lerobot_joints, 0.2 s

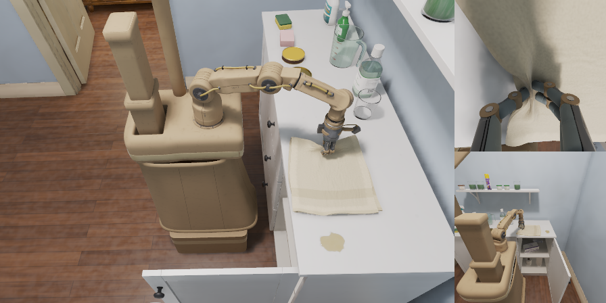R joints 17 64 45 -25 84 52, 469 -128 879, 0 -1 -100, -6 -100 1, 3, tips 0 -7 119, 10 8 121, -10 12 122. Torso joints 430. Camera 156 -805 1749, -3 61 -79, 100 -1 -4
{"j1.pos": 17.3, "j2.pos": 63.9, "j3.pos": 44.7, "j4.pos": -24.9, "j5.pos": 84.4, "j6.pos": 51.8, "grip.pos": 3, "thumb_x.pos": 0.0, "thumb_y.pos": -7.1, "thumb_z.pos": 119.0, "index_x.pos": 9.7, "index_y.pos": 7.9, "index_z.pos": 121.0, "middle_x.pos": -9.7, "middle_y.pos": 12.1, "middle_z.pos": 122.0, "t1.pos": 430.4}

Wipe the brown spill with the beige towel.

{"j1.pos": 19.9, "j2.pos": 66.0, "j3.pos": 40.4, "j4.pos": -25.4, "j5.pos": 87.0, "j6.pos": 48.0, "grip.pos": 0, "thumb_x.pos": 0.0, "thumb_y.pos": 11.9, "thumb_z.pos": 108.0, "index_x.pos": 9.7, "index_y.pos": -6.9, "index_z.pos": 113.9, "middle_x.pos": -9.7, "middle_y.pos": -7.1, "middle_z.pos": 113.8, "t1.pos": 430.2}
